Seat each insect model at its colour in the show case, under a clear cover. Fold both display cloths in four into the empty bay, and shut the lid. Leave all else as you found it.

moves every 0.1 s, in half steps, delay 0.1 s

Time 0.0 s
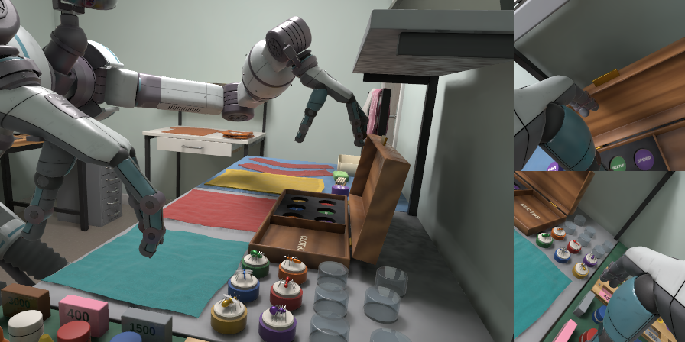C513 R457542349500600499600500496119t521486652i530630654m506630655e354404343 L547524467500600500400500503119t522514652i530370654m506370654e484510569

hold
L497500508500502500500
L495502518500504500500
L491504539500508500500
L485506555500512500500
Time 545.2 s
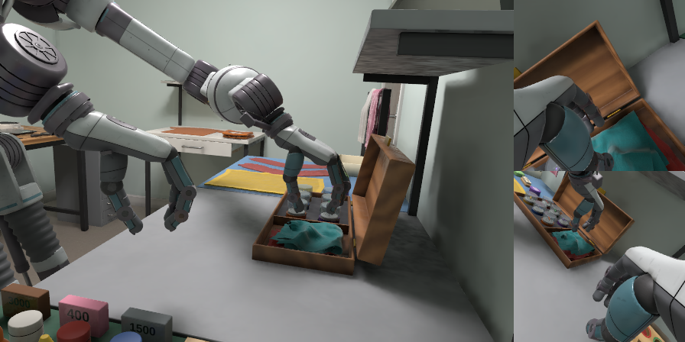C513 R467547375517598504595482526030t522533653i530583654m505583654e361442295 L536553431514599497403514522045t521474653i530409654m506409654e459495546

L513456530495500475500e487498544
L516462530493500474500e487502542
L516462530493500474500
L515464532493500474500
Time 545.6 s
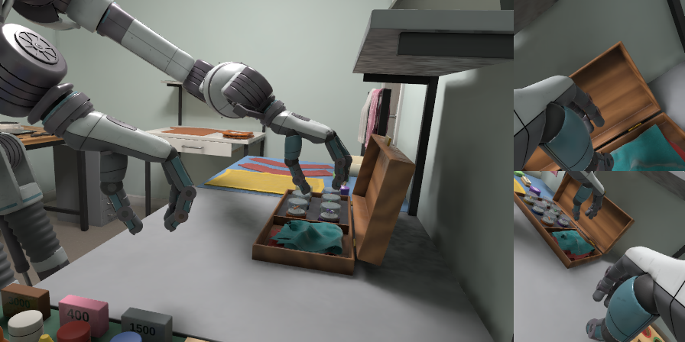C513 R467547375517598504595483526030t522533653i530583654m505583654e361442295 L539544437530595494407531521045t521474653i530409654m506409654e457494554

L516462530493500474500
L515464532495500475500
L518464531495500475500
L521464530493500474500e485502531
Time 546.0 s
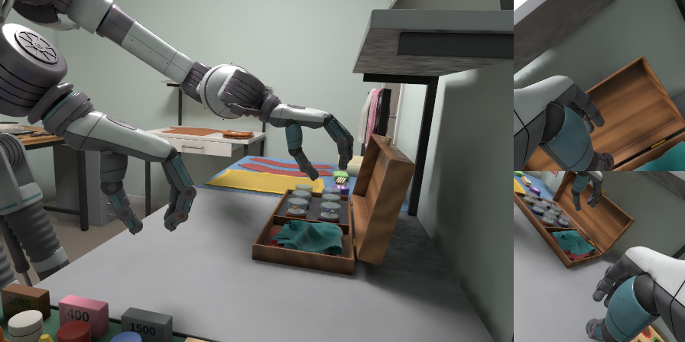C513 R467547375517598504595483526030t522533653i530583654m505583654e361442295 L543536443546588490414547520045t521474653i530409654m506409654e453495562

L526466529493500474500
L533466529494500472500
L536468529493500474500
L537468527493500474500
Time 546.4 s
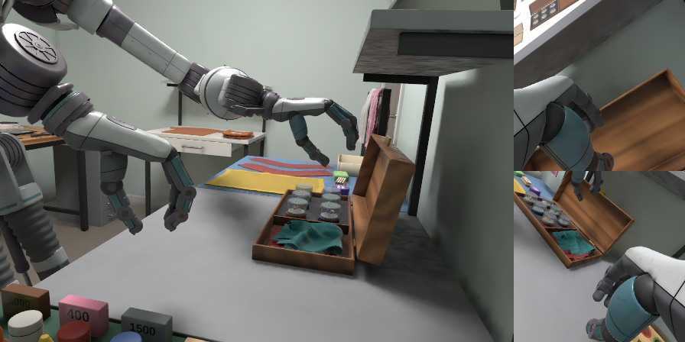C513 R467547375517598504595483526030t522533653i530583654m505583654e361442295 L548528448561578486424563518045t521474653i530409654m506409654e450496567

L537468524494500477500e491504511
L530478520496498481500e494502506
L522484514497498486500
L510494507
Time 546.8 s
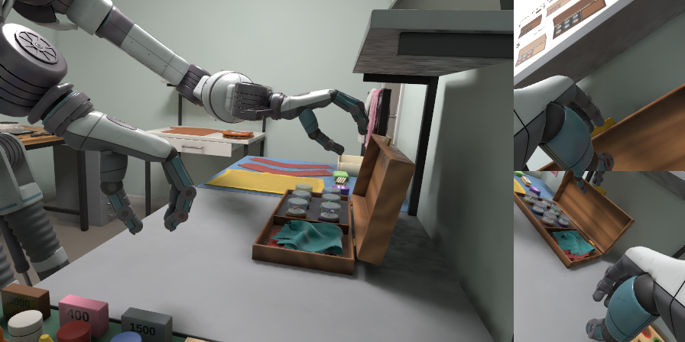C513 R467547375517598504595482526030t522533653i530583654m505583654e361442295 L556521453573567484435575515045t521474653i530409654m506409654e448497570

L503498502499500497500
hold
hold
hold
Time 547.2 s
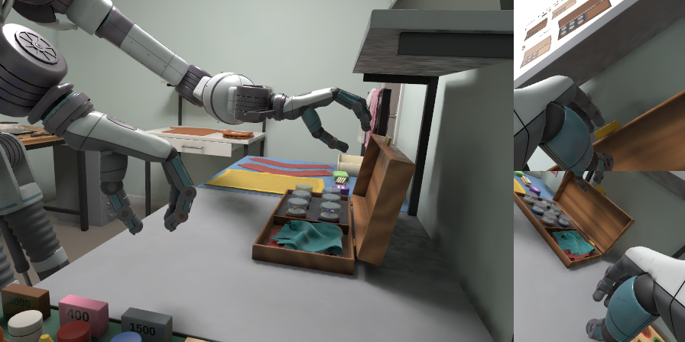C513 R467547375517598504595483526030t522533653i530583654m505583654e361442295 L557520454575564483437577514045t521474653i530409654m506409654e447498570

L506498499
L509498497
L518498495
L522500493
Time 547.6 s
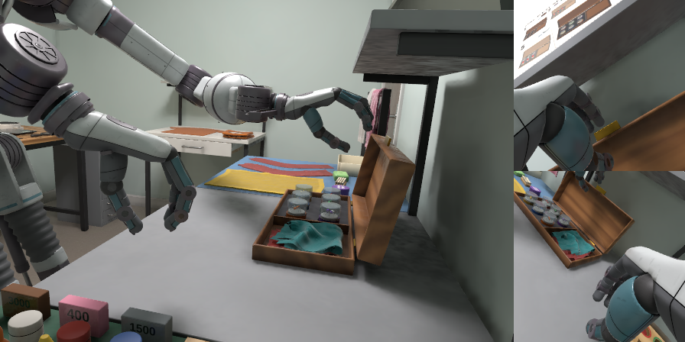C513 R467547375517598504595483526030t522533653i530583654m505583654e361442295 L558520454575564483437577514045t521474653i530409654m506409654e448498569

L526500493
L525498490
L527498492
L527498492e514492483
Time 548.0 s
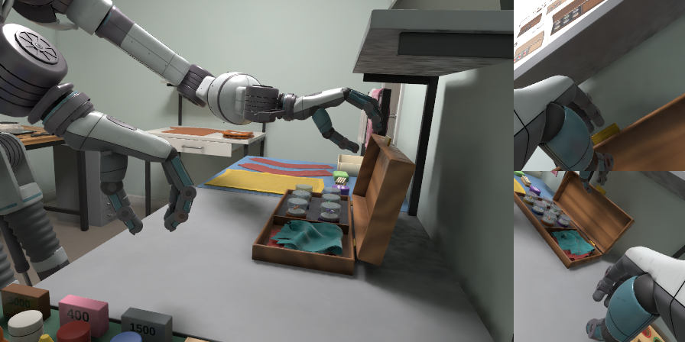C513 R467547375517598504595483526030t522533653i530583654m505583654e361442295 L563520452575564483437577514045t521474653i530409654m506409654e450497566

L527502492e514492483
L527500492e514494483
L527502492e509498482
L526504493e509498482
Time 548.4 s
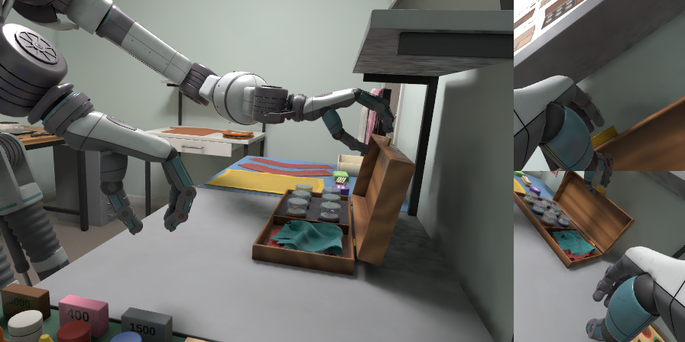C513 R467547375517598504595483526030t522533653i530583654m505583654e361442295 L569520451575564484437577514045t521474653i530409654m506409654e452496563

L525510495
L521518494
L514522497
L508522498501500503500
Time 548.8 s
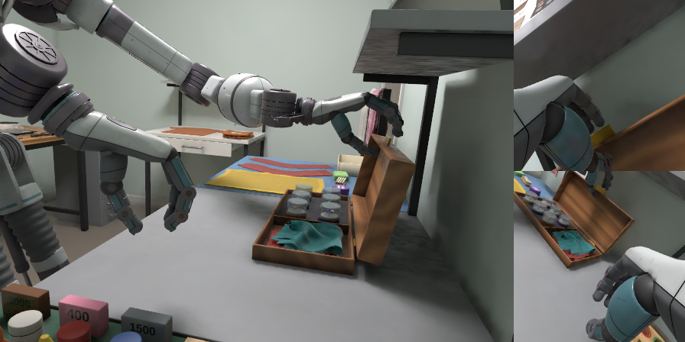C513 R467547375517598504595483526030t522533653i530583654m505583654e361442295 L574522449575564483437577514045t521474653i530409654m506409654e454496559

L500520500
L497512501
hold
hold
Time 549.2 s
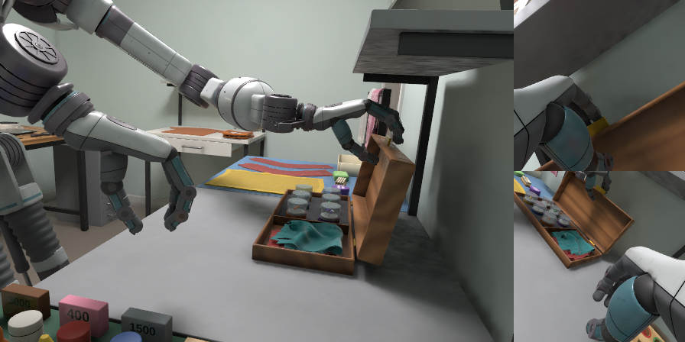C513 R467547375517598504595483526030t522533653i530583654m505583654e361442295 L574526449574565484436576515045t521474653i530409654m506409654e453498558

hold
hold
L497500501
L492498502501500503500
L486496503
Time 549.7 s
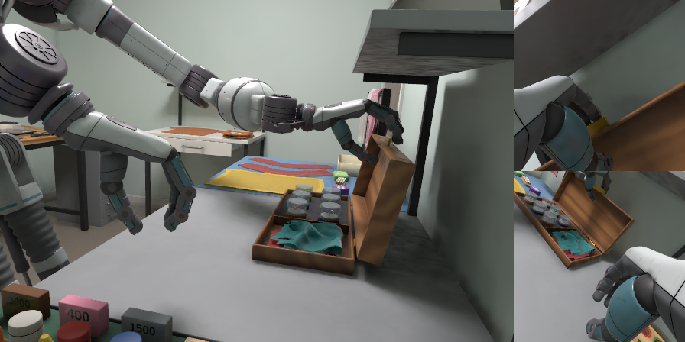C513 R467547375517598504595483526030t522533653i530583654m505583654e361442295 L573526450574565484436576514045t521474653i530409654m506409654e453498558

L483494503501500503500e500490514
L481496504501500506500
L479494506501500506500
L478492505501500506500
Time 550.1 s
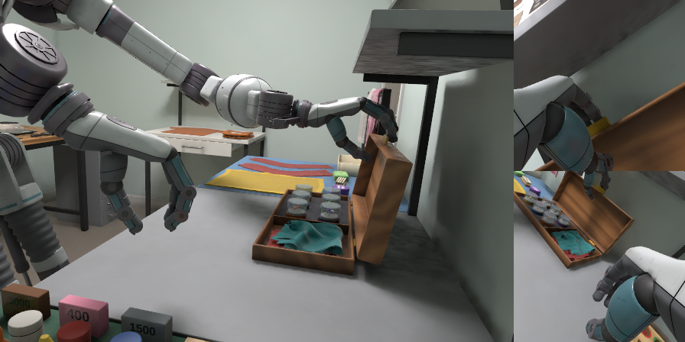C513 R467547375517598504595483526030t522533653i530583654m505583654e361442295 L570525450572568484434574515045t521474653i530408655m506409654e453496560

L478492505501500506500
L478492505501500506500i500502500
L479494506503500507500
L478494505503500507500
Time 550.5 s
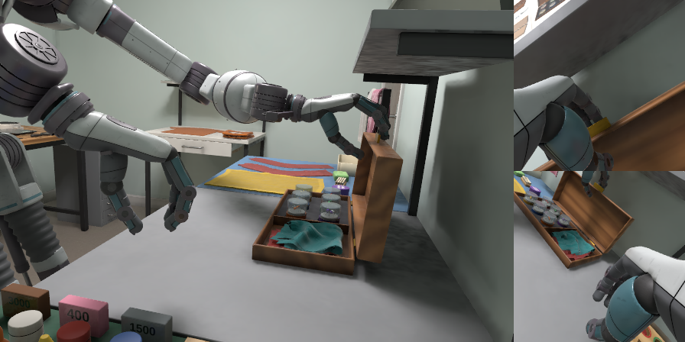C513 R467547375517598504595483526030t522533653i530583654m505583654e361442295 L566524451569570485431571515045t521474653i530409655m506409654e452495563

L478494505501500506500i500502500e501484517
L478494505501500506500e501486517
L479494506501500506500
L478496505502500508500
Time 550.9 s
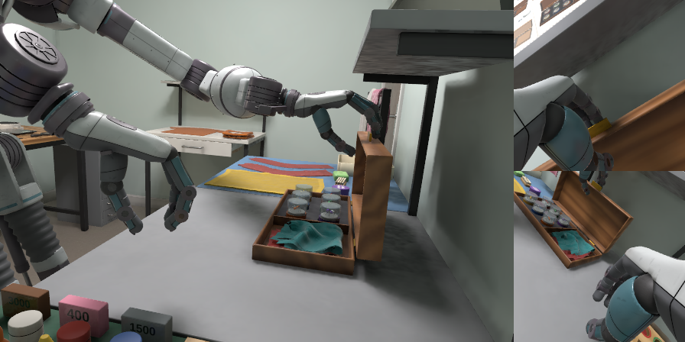C513 R467547375517598504595483526030t522533653i530583654m505583654e361442295 L561522452567573485429568516045t521474653i530410655m506409654e452493566

L478496505
L479494506501502506500
L481500507501500506500
L485498504501500506500
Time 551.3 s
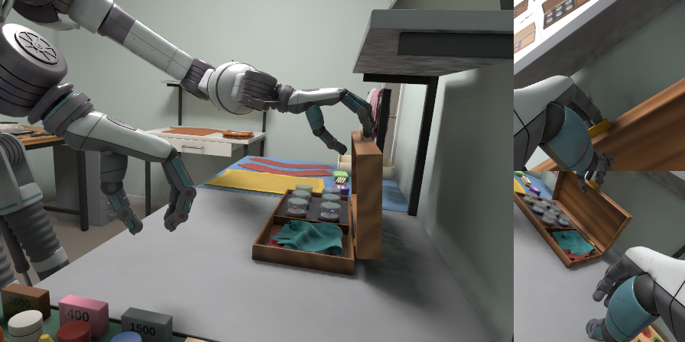C513 R467547375517598504595483526030t522533653i530583654m505583654e361442295 L557522453563576486426565517045t521474653i530410655m506409654e452492569

L489500502
Li500500499
hold
hold
hold
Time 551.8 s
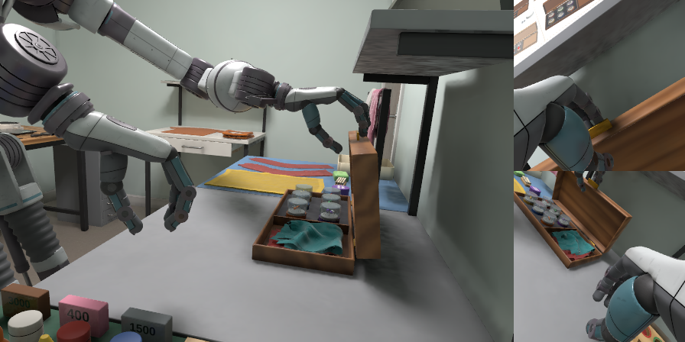C513 R467547375517598504595483526030t522533653i530583654m505583654e361442295 L555522454562577486425563517045t521474653i530410654m506409654e451491570

L496500499502500501500i500500501
L490500501501500503500
L484500502501500506500i500500501
L482500505501500506500e499490512
L478500507501500506500e501488513
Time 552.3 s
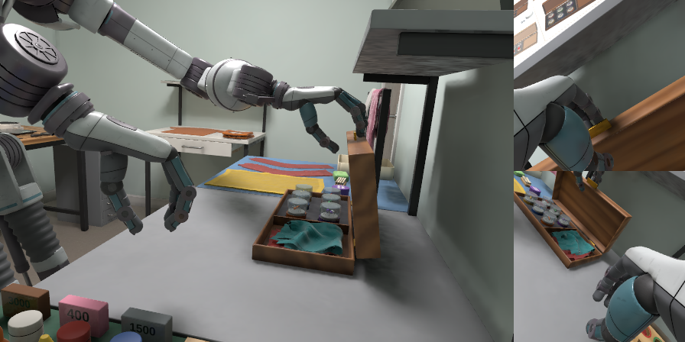C513 R467547375517598504595483526030t522533653i530583654m505583654e361442295 L553522454560579487423561517045t521474653i530409655m506409654e451491571

L477500506501500506500
L477500506501500506500
L477500506501500506500
L477502506m499500500
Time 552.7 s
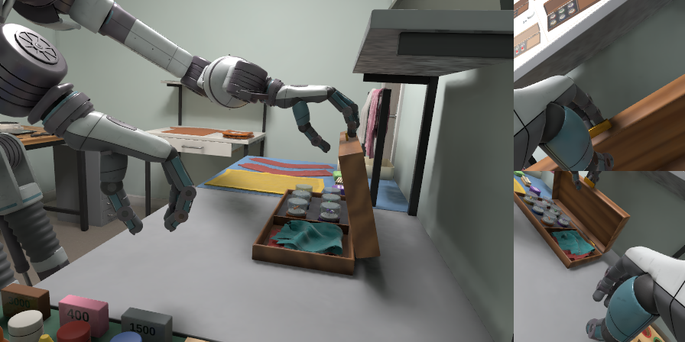C513 R467547375517598504595483526030t522533653i530583654m505583654e361442295 L548522455557581487421559518045t521474653i530409655m506409654e451490573

L475504505
L475506505502500501500
L477506506
L477508506m501500500e493498510
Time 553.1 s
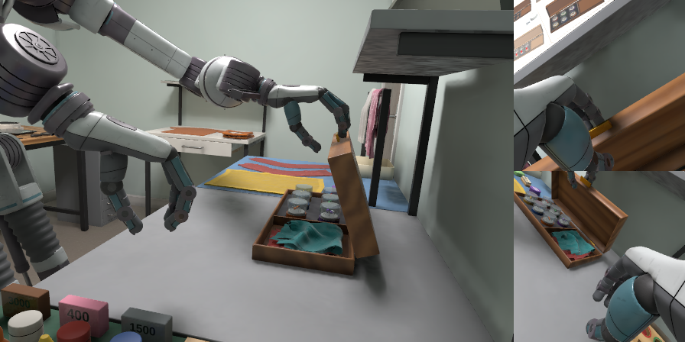C513 R467547375517598504595483526030t522533653i530583654m505583654e361442295 L543523456556582488420557518045t521474653i530409655m505409654e449490576

L477508506
L478506505499500502500
L478510505
L478508505
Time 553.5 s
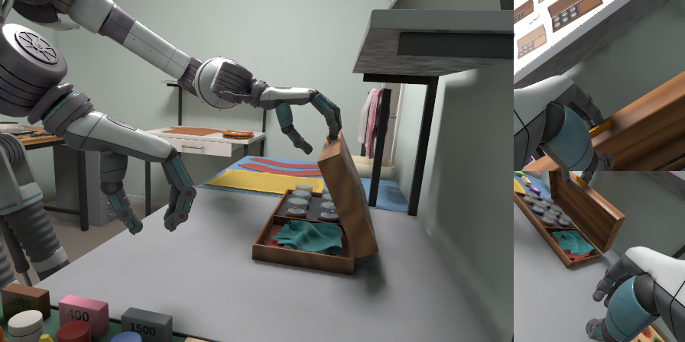C513 R467547375517598504595483526030t522533653i530583654m505583654e361442295 L538525457555582487420557518045t521474653i530409655m506409654e447491578

L479508506502500501500
L483508503
L489506502
L494504501
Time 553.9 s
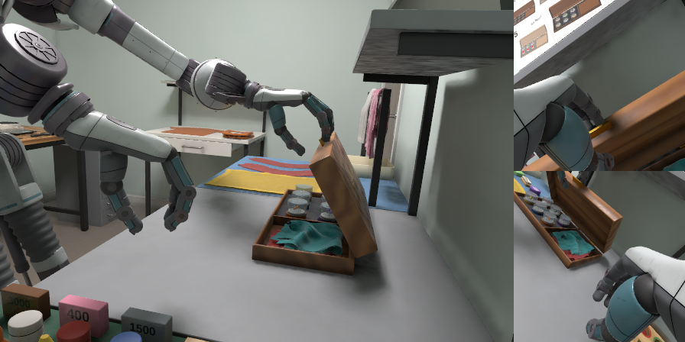C513 R467547375517598504595483526030t522533653i530583654m505583654e361442295 L535526458555583488420556518045t521474653i530409655m506409654e446492579

hold
hold
Li500500499
hold
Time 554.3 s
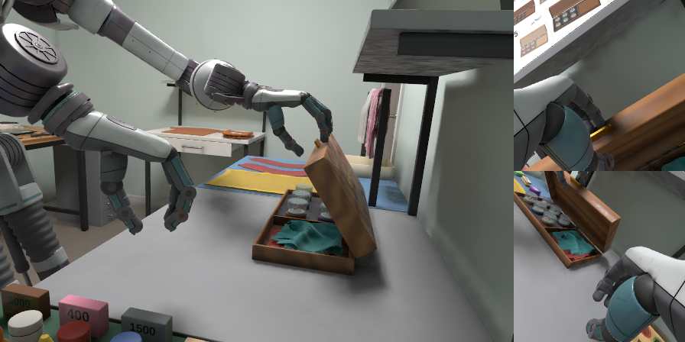C513 R467547375517598504595483526030t522533653i530583654m505583654e361442295 L534526458555583488419556518045t521474653i530409655m506409654e445492580

L503500499
L506496499
L511494498
L517492497
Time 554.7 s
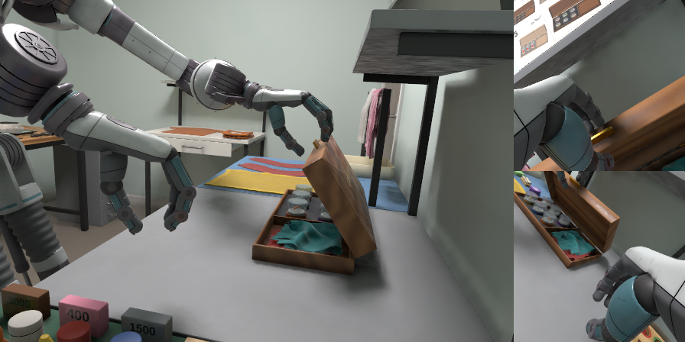C513 R467547375517598504595483526030t522533653i530583654m505583654e361442295 L535526458555583488419556518045t521474653i530409654m506409654e446492579

L521496494e513490492
L521502494
L519512496
L519526496
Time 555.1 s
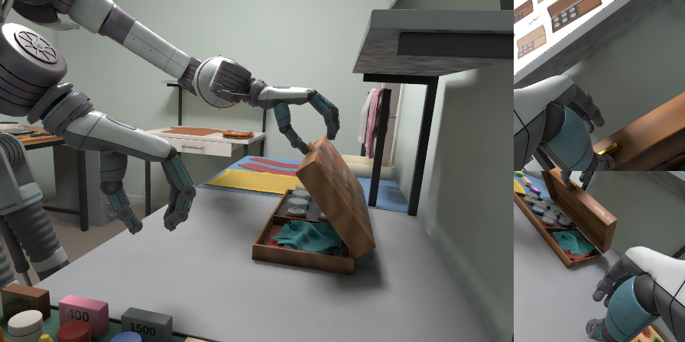C513 R467547375517598504595482526030t522533653i530583654m505583654e361442295 L538524457555583488419556519047t521477653i530409654m506409654e448490578

L514532500
L503536502t502497501
L497538505499498494500t503496501
L494534506t503494501
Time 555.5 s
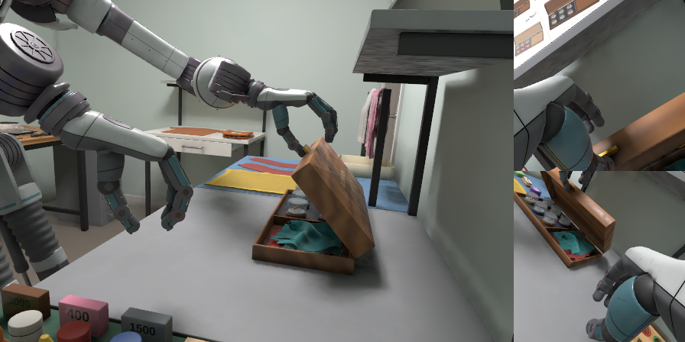C513 R466547375517598504595482526030t522533653i530583654m505583654e361442295 L536527457553584488418554519051t519480653i530409654m506409654e447491578

L493530507498500492500t504491500
L488526507t504491500e482516509
L487528506497500493500e482514509
L485526504
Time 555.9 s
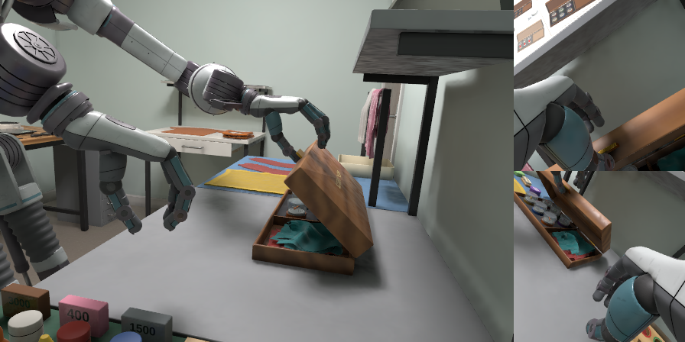C513 R466547375517598504595482526030t522533653i530583654m505583654e361442295 L533530459555583488419556519045t521475653i530409654m506409654e445494579

L483524503499500494500t502495500
L482524505
L482522505499500494500t502497500
L482524505499500494500t502499500
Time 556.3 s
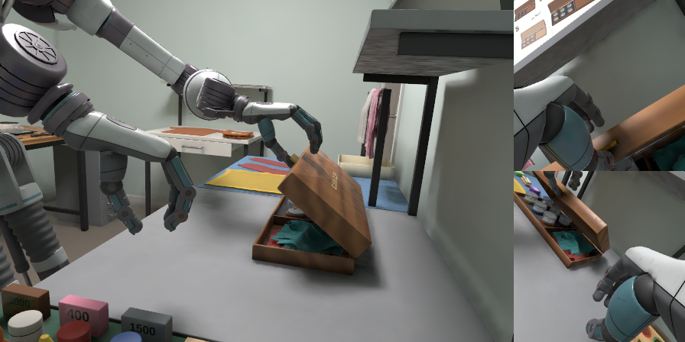C513 R467547375517598504595483526030t522533653i530583654m505583654e361442295 L529534460557581487421558518042t522472654i530409654m506409654e441496581

L482526502499500494500
L484526502499500494500t501501499
L484528502499500494500t500501499e486516503
L486526503499500494500e486514503
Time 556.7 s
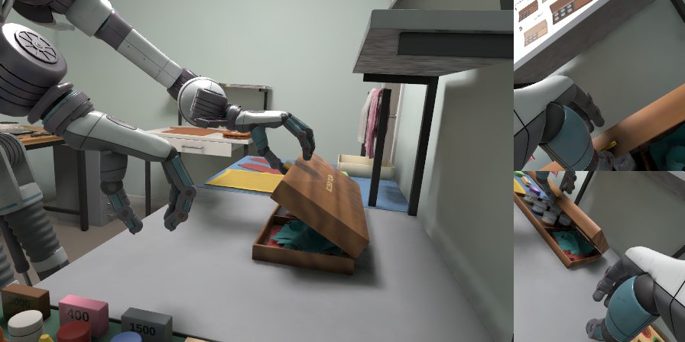C513 R467547375517598504595483526030t522533653i530583654m505583654e361442295 L525539460559579487423561518043t523473653i530409654m506409654e438500582

L486528503499500494500t499500500e483516503
L488526504499500494500t499500500e482518502
L488528504498500496500e484518502
L488530504498500496500t499500500e484518502
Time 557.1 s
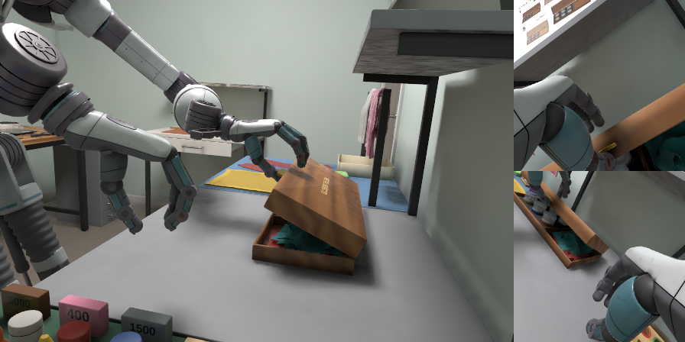C513 R467547375517598504595483526030t522533653i530583654m505583654e361442295 L523543461562577486425564518045t522474653i530409654m506409654e435503582

L491530503499500494500e486518500
L491526503499500494500e485516497
L491528503499500494500e485516497
L492526502499500494500e485516497
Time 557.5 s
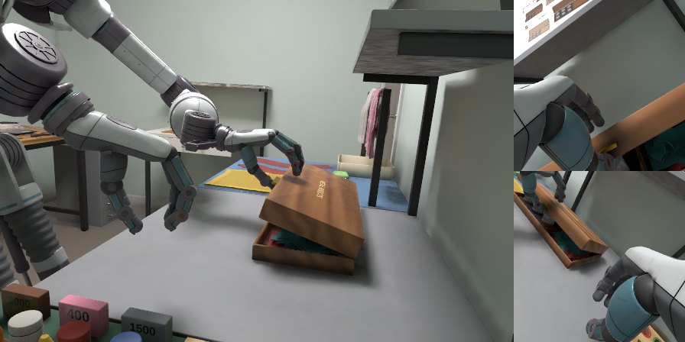C513 R467547375517598504595483526030t522533653i530583654m505583654e361442295 L520549462565575485427566517046t522476653i530409654m506409654e432507583

L494524501499500494500e488514497
L496518502e492510497
L497512501e497506498
Lt499498501e498504499
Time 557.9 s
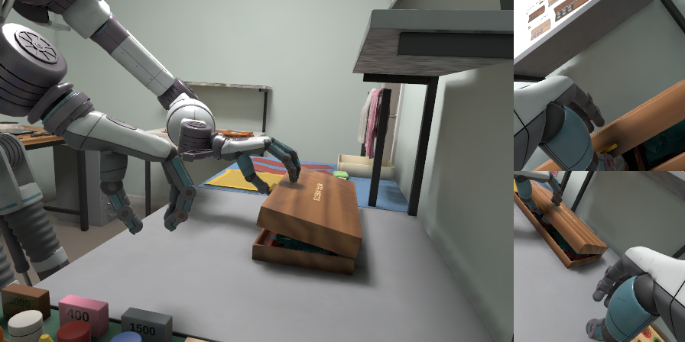C513 R467547375517598504595483526030t522533653i530583654m505583654e361442295 L519553462567573485429569516046t521476653i530409654m506409654e429509582

hold
hold
hold
L502502501t500496499
L500506500499500497500
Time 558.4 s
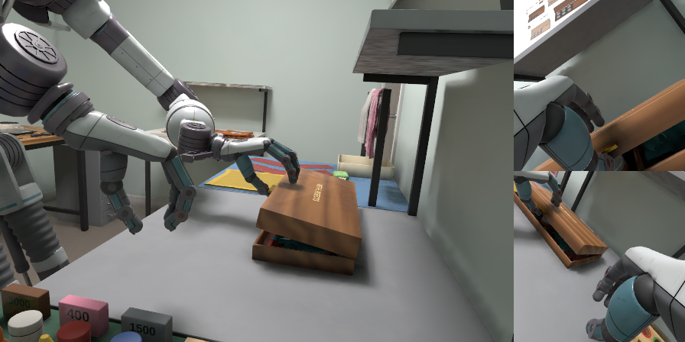C513 R467547375517598504595483526030t522533653i530583654m505583654e361442295 L519553462567573485429569516047t521477654i530409654m506409654e429510582

L499510502
L497514501499500497500t500496499
L497514501499500497500
L497516501499500497500
